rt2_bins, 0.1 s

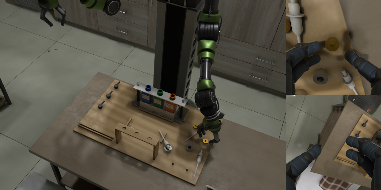R 478 -409 423, -8 12 -99, -56 82 14, 40, tips 0 -29 145, 12 28 147, -12 28 146. L 509 435 60, -2 -4 -100, 40 91 -5, 38, tips 0 27 145, 12 -28 146, -12 -28 146. Base. Camera 1435 557 1298, -61 -31 -73, -46 89 1

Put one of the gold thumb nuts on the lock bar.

0 128 128 128 128 128 128 175 128 128 128 128 128 128 128 128 128 127 129 124 128 128 128 194 128 122 127 128 131 127 128 131 127 128 128 128
